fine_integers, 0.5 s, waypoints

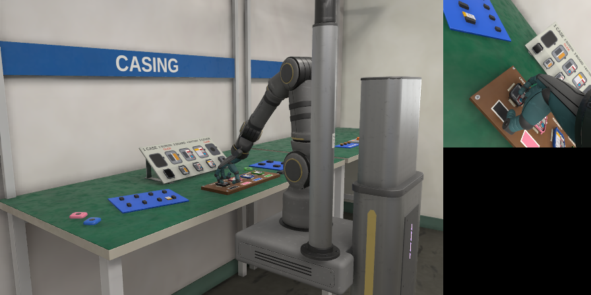R 414 -88 19, -9 -1 -100, 99 9 -9, 23, tips 13 14 90, 13 64 91, 5 36 62. Base. Camera -432 948 364, 64 -76 -15, -77 -64 -2
41416,-8799,1909,-20792,-22719,1010,2348,1330,1422,9044,1335,6443,9117,502,3615,6238,0,0,0

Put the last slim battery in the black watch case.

40628,-8658,3353,-20782,-22727,1004,2365,1323,1415,9048,1310,6422,9177,504,3617,6250,-2,1,0
